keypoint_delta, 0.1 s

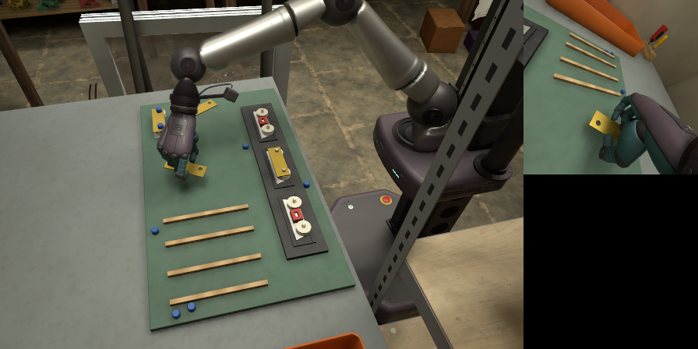R -166 683 620, -1 100 0, -23 0 -97, 16, tips 17 25 107, 17 68 108, 6 44 66, -10 41 58, -21 40 53. Base. Camera 737, 1 75 66, 100 -1 0

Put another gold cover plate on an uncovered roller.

R550496474502499485500499517t500506498i501494498m500500498r500500500l500501498 B500500500
